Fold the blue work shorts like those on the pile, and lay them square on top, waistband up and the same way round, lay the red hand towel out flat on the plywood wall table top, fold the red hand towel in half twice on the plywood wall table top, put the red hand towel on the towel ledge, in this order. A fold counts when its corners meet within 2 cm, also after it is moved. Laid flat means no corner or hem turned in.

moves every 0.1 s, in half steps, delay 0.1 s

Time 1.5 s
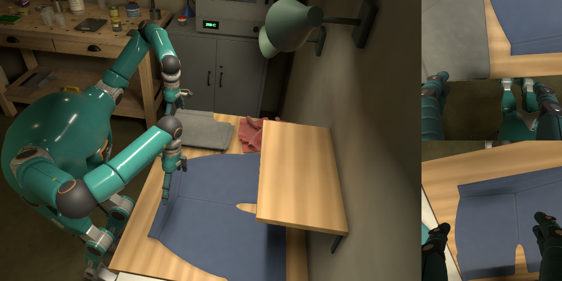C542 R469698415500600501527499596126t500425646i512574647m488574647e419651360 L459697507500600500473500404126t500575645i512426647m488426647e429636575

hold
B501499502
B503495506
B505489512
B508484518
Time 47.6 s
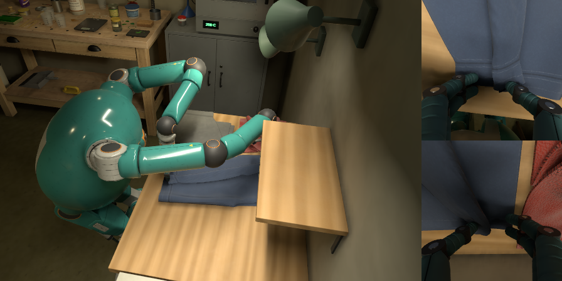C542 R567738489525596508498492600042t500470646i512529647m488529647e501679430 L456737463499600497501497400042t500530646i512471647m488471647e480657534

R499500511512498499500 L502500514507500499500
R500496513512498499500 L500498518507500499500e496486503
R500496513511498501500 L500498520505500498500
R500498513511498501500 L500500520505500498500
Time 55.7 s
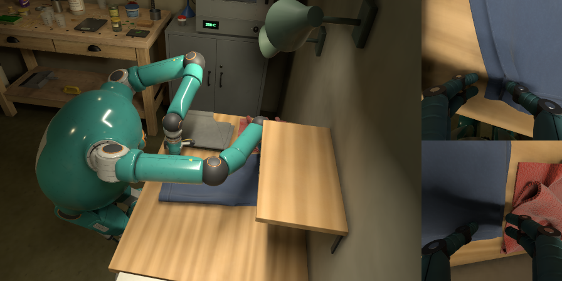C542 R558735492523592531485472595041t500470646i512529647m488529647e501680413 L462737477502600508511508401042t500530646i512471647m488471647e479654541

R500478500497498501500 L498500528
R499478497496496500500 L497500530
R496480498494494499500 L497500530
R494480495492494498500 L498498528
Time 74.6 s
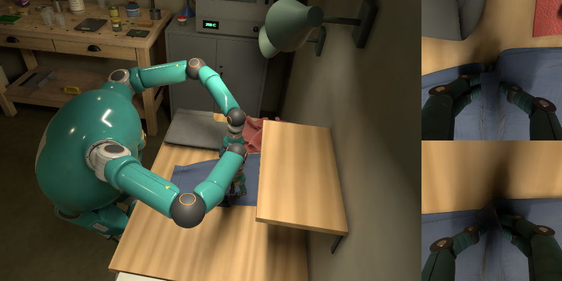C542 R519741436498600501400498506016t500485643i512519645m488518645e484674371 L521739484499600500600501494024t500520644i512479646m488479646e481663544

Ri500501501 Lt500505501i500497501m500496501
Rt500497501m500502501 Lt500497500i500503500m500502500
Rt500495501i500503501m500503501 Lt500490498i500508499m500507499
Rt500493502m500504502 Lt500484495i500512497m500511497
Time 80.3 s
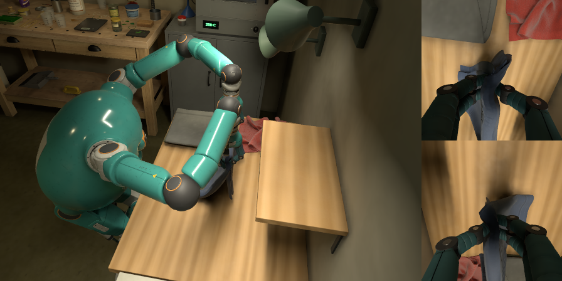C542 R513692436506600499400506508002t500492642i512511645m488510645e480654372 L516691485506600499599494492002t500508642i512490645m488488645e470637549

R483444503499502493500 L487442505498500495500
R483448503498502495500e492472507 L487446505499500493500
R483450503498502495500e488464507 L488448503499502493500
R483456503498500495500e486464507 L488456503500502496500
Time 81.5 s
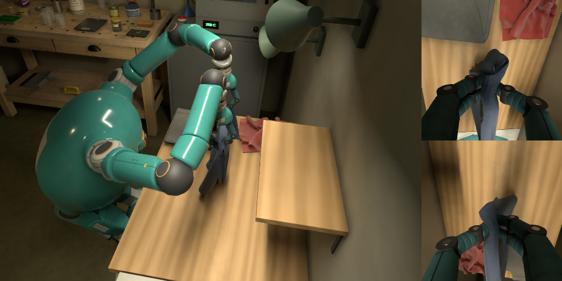C542 R507673438514599498401514509002t500492642i512511645m488510645e476644374 L511672486514599498599486491002t500508642i512490645m488488645e464629551

hold
hold
hold
hold
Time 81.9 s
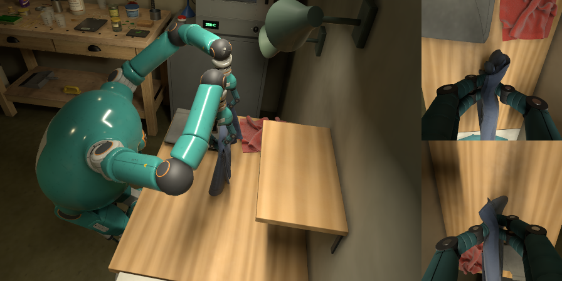C542 R507673438514599498401514509002t500492642i512511645m488510645e476644374 L511672486514599498599486491002t500508642i512490645m488488645e464629551

hold
hold
hold
hold
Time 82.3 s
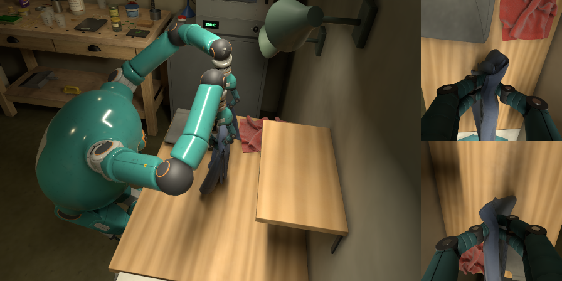C542 R507673438514599498401514509002t500492642i512511645m488510645e476644374 L511672487514599498599486491002t500508642i512490645m488488645e464629551

hold
hold
hold
B499502497
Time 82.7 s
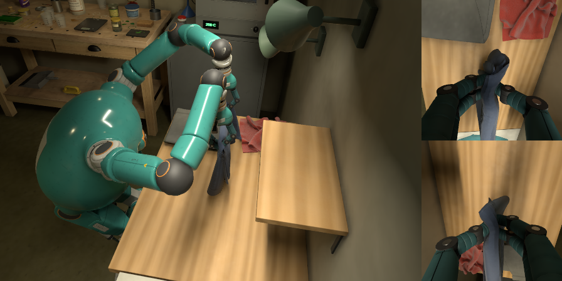C542 R507673438514599498401514509002t500492642i512511645m488510645e476644374 L511672487514599498599486491002t500508642i512490645m488488645e464629551

B498506494
B498509490
B497513486
B496516482
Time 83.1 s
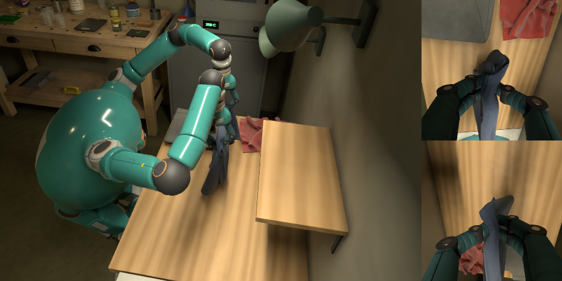C542 R505673437514599497402514511002t500492642i512511645m488510645e473644374 L510672486514599497598486489002t500508642i512490645m488488645e464629552

B495519479
B495522475
B494525472
B493527469
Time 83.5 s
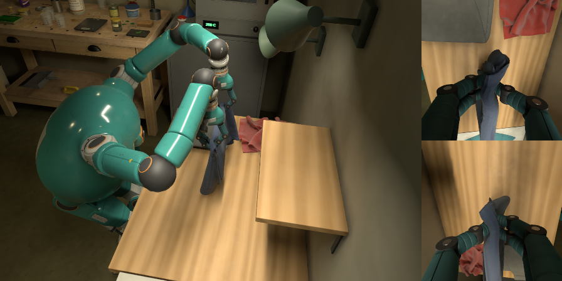C542 R500673438514599497402514517001t500492642i512511645m488510645e464644377 L508672486513599497598486483002t500508642i512490645m488488645e466629554

B493529467
B492532465
B492534463
B492535461
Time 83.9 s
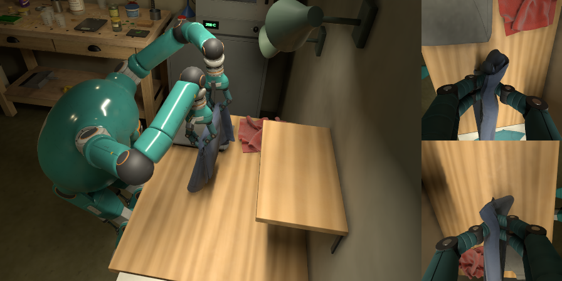C542 R489674439513599495405514528001t500492642i512511645m488510645e444644384 L503672487513599495595486472002t500508642i512490645m488488645e470629560

B492537459
B491538458
Ri500481491 B491538457
L499498502 B491538457
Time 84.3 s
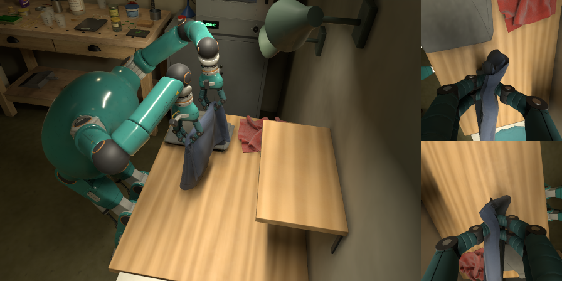C542 R480674442513599494409514539001t500492642i512511645m488510645e431644391 L498672488512599494591486461002t500508642i512490645m488488645e473629563

B491538457
B491538457
B492538457
B492537459
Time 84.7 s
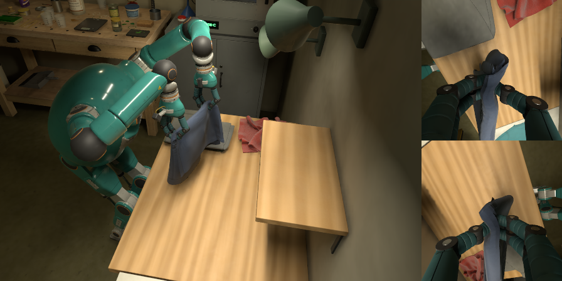C542 R468673447512599492415514550001t500492642i512510645m488510645e413644402 L493672489511599492585486449002t500508642i512490645m488488645e478629568

B492536461
B492534462
B492532463
B492530466
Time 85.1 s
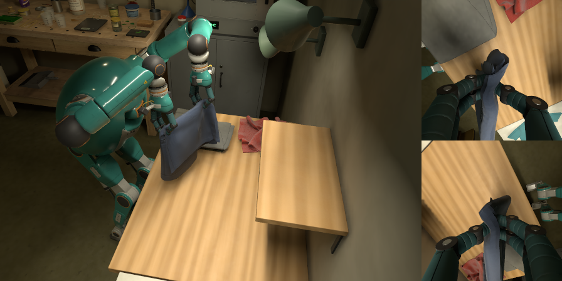C542 R459673453511599491422514561001t500492642i512510645m488510645e398644415 L488672492510599491578486439002t500508642i512490645m488488645e483629571

B493528469
B494525472
B495522475
B495520478
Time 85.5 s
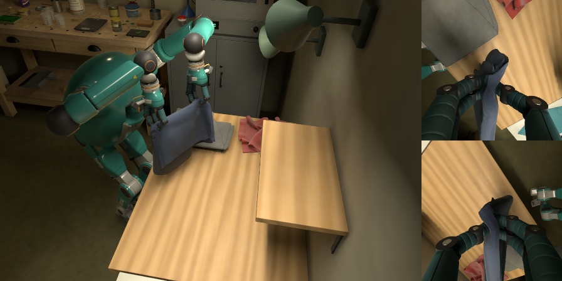C542 R451673458510599489428514568001t500492642i512510645m488510645e388644427 L485672494509599490572486432002t500508642i512490645m488488645e487629573

B496517481
B496513485
B497510489
R499500497 B498506493
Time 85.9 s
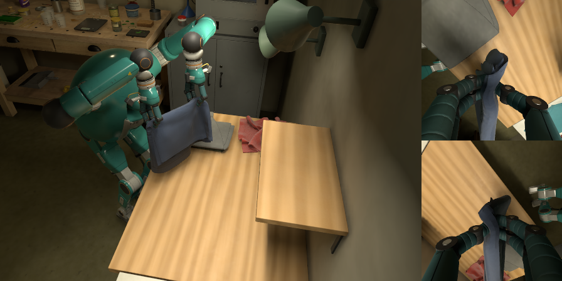C542 R447673462509599489432514572001t500492642i512510645m488510645e382644434 L483672495509599489568486428002t500508642i512490645m488488645e490629575

B499503497
hold
hold
R500500500 L500500500
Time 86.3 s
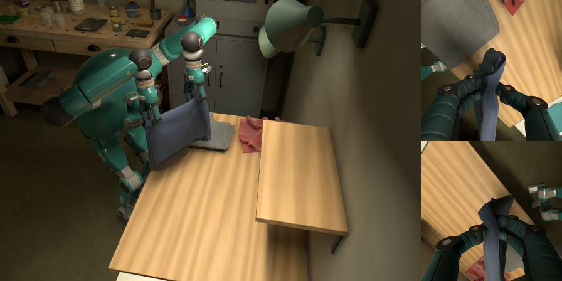C542 R447673462509599489433514573001t500492642i512510645m488510645e381644436 L482672496509599489567486427002t500508642i512490645m488488645e491629575

hold
hold
hold
hold
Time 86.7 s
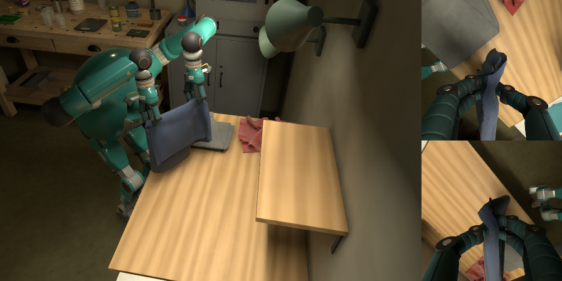C542 R447674462509599489433514573001t500492642i512510645m488510645e381644436 L482672496509599489567486427002t500508642i512490645m488488645e491629575

hold
hold
hold
hold
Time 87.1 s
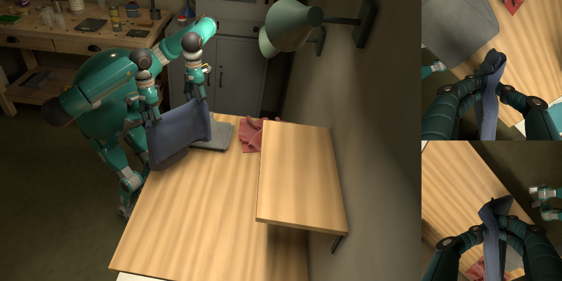C542 R447674462509599489433514573001t500492642i512510645m488510645e381644436 L482672496509599489567486427002t500508642i512490645m488488645e491629575

hold
hold
hold
hold
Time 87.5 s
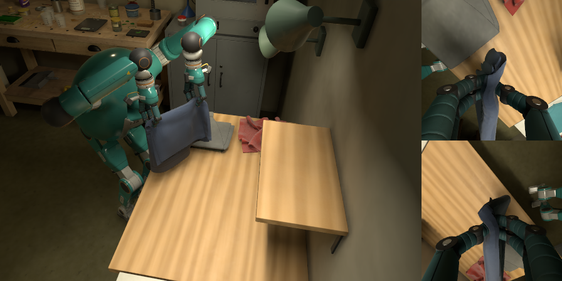C542 R447674462509599489433514573001t500492642i512510645m488510645e381644436 L482672496509599489567486427002t500508642i512490645m488488645e491629575

hold
hold
hold
hold
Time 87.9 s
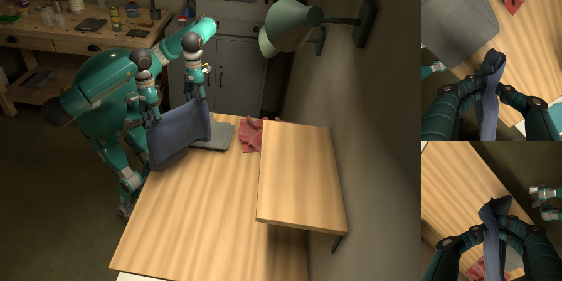C542 R447674462509599489433514573001t500492642i512510645m488510645e381644436 L482672496509599489567486427002t500508642i512490645m488488645e491629575

R500498509500502500500 L504498506501502498500
R501496521502506501500 L508496515501504498500
R503496530503508499500 L514496522501508498500
R505496536503508499500 L515496525502510496500
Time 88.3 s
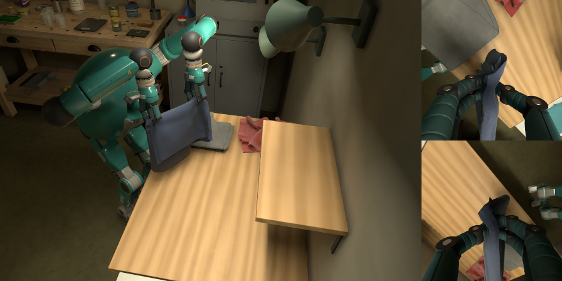C542 R447673464508599489435513574001t500492642i512510645m488510645e382643436 L483672497509599489566486426002t500508642i512490645m488488645e491629576

R507494541503510499500 L518494528503510495500
R509492546503512499500 L519494534503510495500
R510492553503512499500 L522494537503512495500
R509492560504514500500 L523494540504514495500
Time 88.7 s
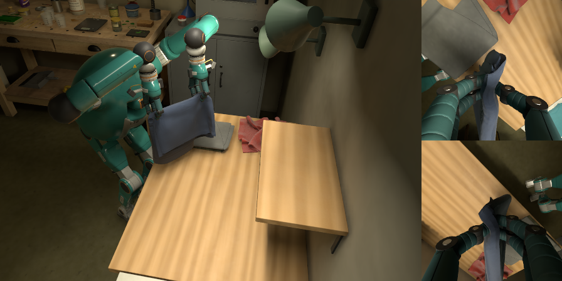C542 R449672475508599491441512580001t500492642i512510645m488510645e389640439 L488671504512599490558485420002t500508642i512490645m488489645e494629584

R509494564504516500500e531476524 L524494542505516494500
R511494565504516500500e532474526 L524494542505516494500
R511492565504516500500e534476527 L524492542505514494500
R512492563504516500500 L524492542504514495500
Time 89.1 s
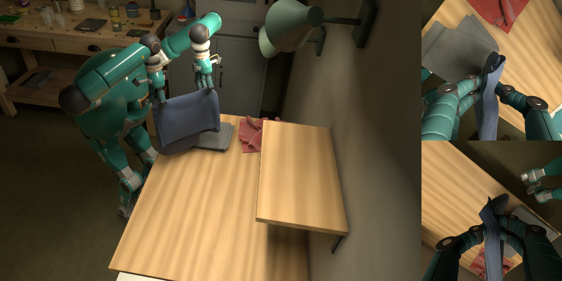C542 R450671487507599492450510586001t500492642i512510645m488510645e394637443 L492670512515599492549486414002t500508642i512490645m488489645e496629590

R510494562504514500500 L521494539504514495500
R509494564504514500500 L521496539505514494500
R509496564504514500500 L521496541505514494500
R510496562504516500500e528478535 L521496541505514494500
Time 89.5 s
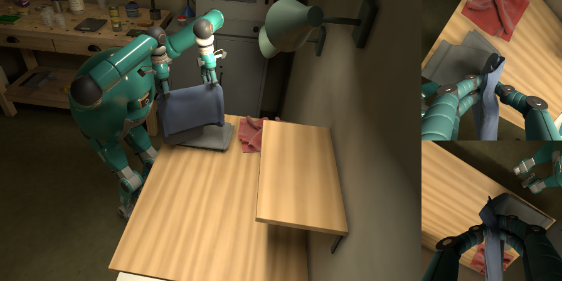C542 R453670501506600495460507591001t500492642i512510645m488510645e402632450 L497668521518598493539487409002t500508642i512490645m488489645e499630597

R510496562506516501500e525478536 L519498540505514494500
R510496562506514501500 L517496539504514495500
R510498562504514500500 L518498537506514496500e500500533
R510498562504514500500 L518500537506512496500
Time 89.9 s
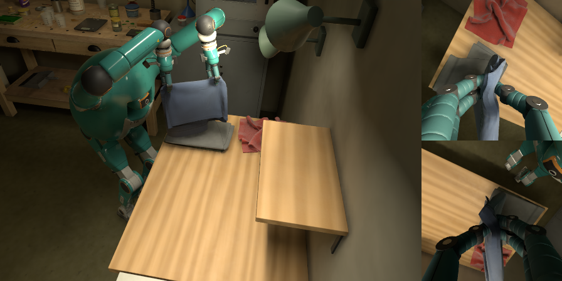C542 R455669515505600497471504596001t500492642i512510645m488510645e409628458 L501668530521598495528489405002t500508642i512490645m488489644e500631605

R510498562504514500500 L515498538506512496500
R509498560504514500500 L515498538507514494500
R509498560504514500500 L516500536505514494500
R511500561506514501500e533500538 L514500535504512495500
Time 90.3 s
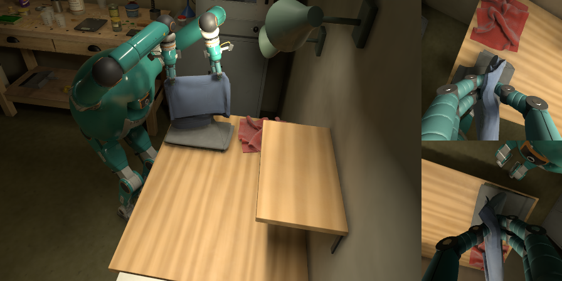C542 R457669528505600499481502598001t500492642i512510645m488510645e415625467 L505667538523597497518493402002t500508642i512490645m488489644e500632612

R511500561506512501500e535504539 L513500537506512496500
R509500560505512503500e527498541 L513500537506512496500i500518491
R509498560504514502500e526498543 L512500535506512496500
R509498560504514500500e533508542 L512500535506512496500
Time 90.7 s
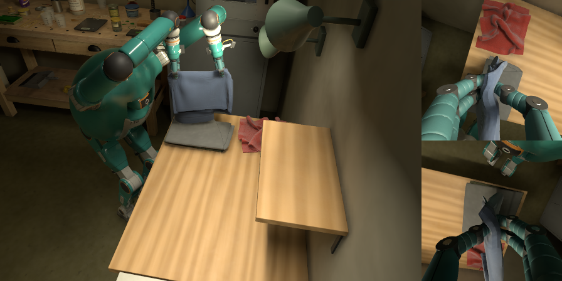C542 R460669541504600502491498600001t500492642i512510645m488510645e422625476 L508668547526597499509496400002t500508642i512490645m488489644e500634619

R510500558504512500500e529510541 L512502535506512496500
R513502557505512503500e521502543 L512502535506512496500
R510500558505512503500 L510500536506512496500
R510498558504512500500e521504545 L510498536506512496500
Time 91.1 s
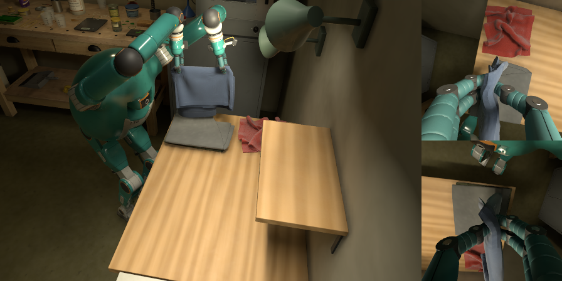C542 R462669555502600505502495600001t500492642i512510645m488510645e429626488 L511668555528596501498502400002t500508642i512490645m488489644e500636627

R509500555504512500500e526514543 L509500533506510496500
R511500552504512502500e520512543 L510500531506510496500
R509500546504512502500 L507502528506510496500
R506500543504510500500 L506500525505508498500
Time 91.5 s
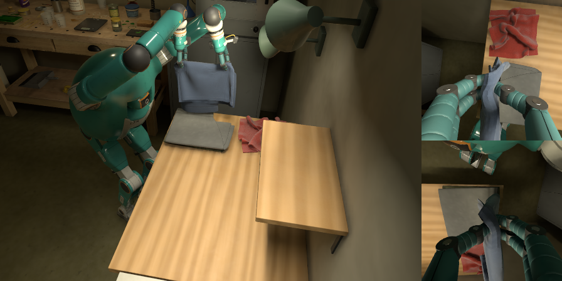C542 R464669566502600507510493599001t500492642i512510645m488510645e432628496 L513668562530595503491506401002t500508642i512490645m488489644e499638631

R506500538504508500500 L505500522505508498500
R507500532504506502500 L504502520505506498500
R503500526504506502500 L504502515503504499500
R502498519 L504500511503504499500
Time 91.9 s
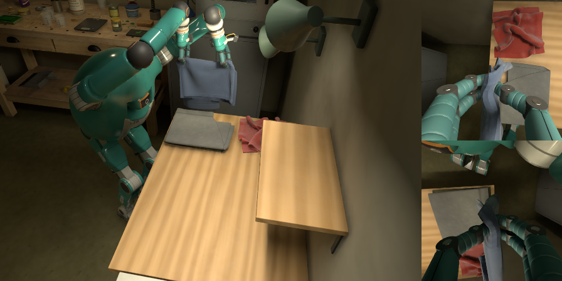C542 R466670575502600510517490598001t500492642i512510645m488510645e434628504 L514668568532595505485510402002t500508642i512490645m488489644e499640636

R501498512
hold
L500500500
hold
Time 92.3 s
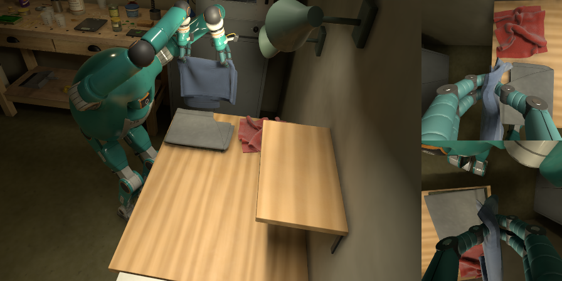C542 R466670577502599510518490598001t500492642i512510645m488510645e434628505 L514668569532595505484511402002t500508642i512490645m488489644e498640636

hold
hold
hold
hold
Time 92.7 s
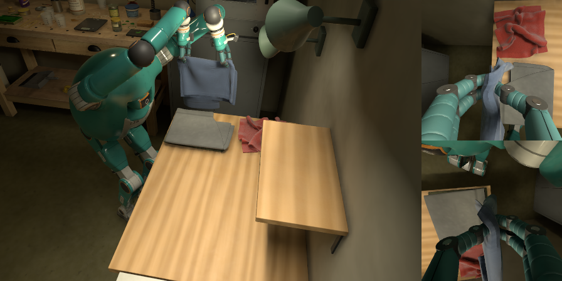C542 R466670577502599510518489598001t500492642i512510645m488510645e434628505 L514668569532595505484511402002t500508642i512490645m488489644e498640636

hold
hold
hold
hold
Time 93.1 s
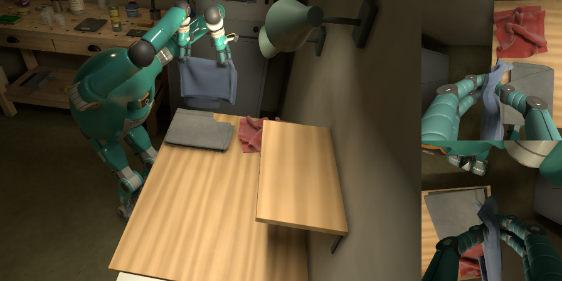C542 R466670577502599510518489598001t500492642i512510645m488510645e434628505 L514668569532595505484511402002t500508642i512490645m488489644e498640636

hold
hold
hold
hold
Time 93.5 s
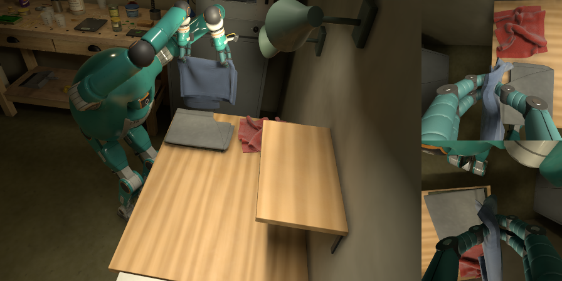C542 R466670577502599510518489598001t500492642i512510645m488510645e434628505 L514668569532595505484511402002t500508642i512490645m488489644e498640636

hold
hold
hold
hold
R499500502500506500500 L500500500498496499500
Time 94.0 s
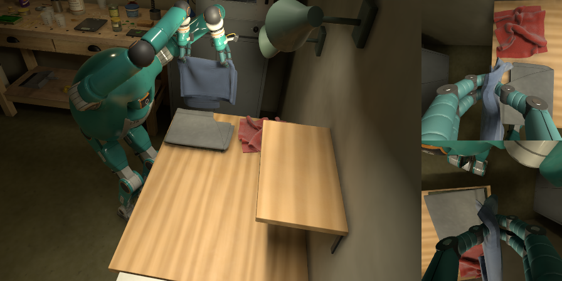C542 R466670577502599510518489598001t500492642i512510645m488510645e434628505 L514668569532595505484511402002t500508642i512490645m488489644e498640636

R499502502502510501500 L499502502497490501500
R498504504501514503500 L500504504496484500500
R498506504501518503500 L500506504496478500500
R497506505502518501500e510512498 L498506504496478500500
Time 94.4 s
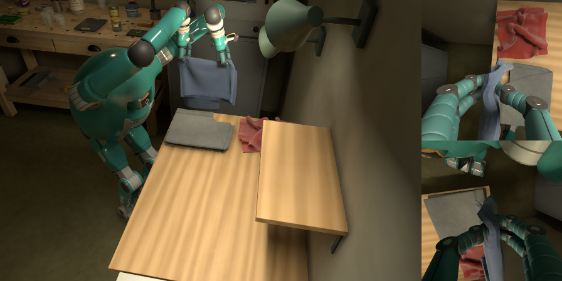C542 R466670577502599511526489596001t500492642i512510645m488510645e434628505 L514669569531595506493508401002t500508642i512490645m488489644e498640637

R496506505502518501500e515520496 L498506504496478500500
R498506504503518504500 L500506504495478502500
R497506505503518504500 L500506504495478502500
R497504505502520501500 L500506504496476500500
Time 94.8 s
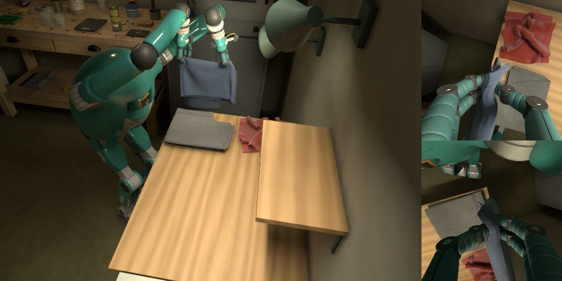C542 R466672578502599512538488592001t500492642i512510645m488510645e436631504 L514670570530595507508505400002t500508642i512490645m488489644e498641637

R497504505502520501500 L498506504496476500500
R496506505501518503500 L498506504495478502500
R496506505501518503500e504506500 L500506504496478503500
R497504505502516501500 L500504504497482501500
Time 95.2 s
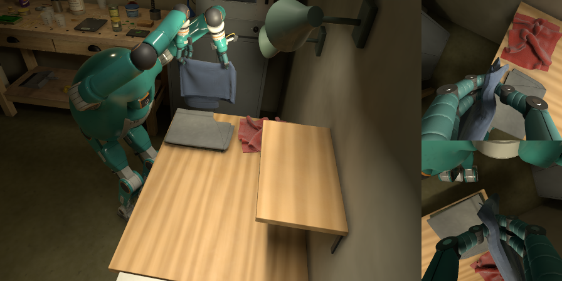C542 R465673579502599513552488584001t500492642i512510645m488510645e436631504 L513672571527596509527501404002t500508642i512490645m488489644e499641637

R498502504502510501500e507512499 L501502503498486499500
R497502501502506501500 L501502503498492499500
hold
R497498501
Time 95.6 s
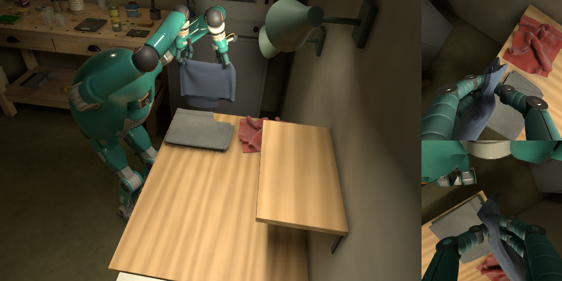C542 R465674580503599514558487580001t500492642i512510645m488510645e437633504 L513673572526596510535500406002t500508642i512490645m488488645e499641637

hold
hold
hold
hold
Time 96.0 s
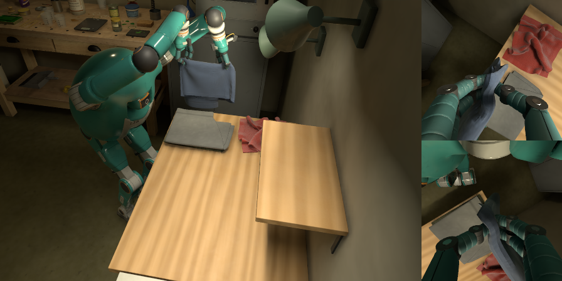C542 R465674580503599514558487580001t500492642i512510645m488510645e437633504 L513673572526596510535500406002t500508642i512490645m488488645e498641638

hold
hold
hold
hold
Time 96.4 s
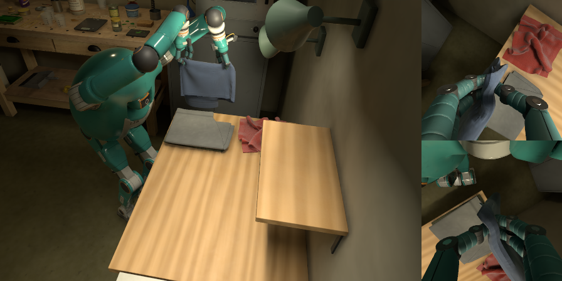C542 R465674580503599514558487580001t500492642i512510645m488510645e437633504 L513673572526596510535500406002t500508642i512490645m488488645e498641638

hold
hold
R498504499 L501504498
R497510496 L500510496502500501500e498496499
R496516494502500501500 L501518494
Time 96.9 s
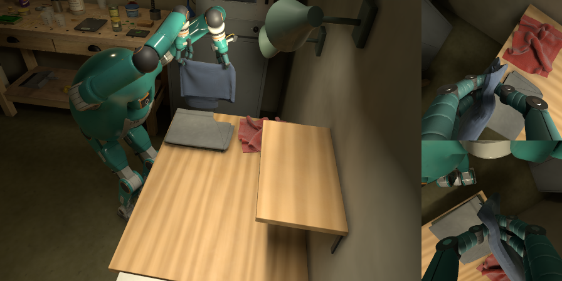C542 R465675580503599514558487580001t500492642i512510645m488510645e437633504 L513673572526596510535500406002t500508642i512490645m488489645e499642638

R494520493 L499520493501500503500
R495526491502500501500 L500526491503500504500
R496530489503500499500 L500528487503500504500
R495532487 L498530486503498504500
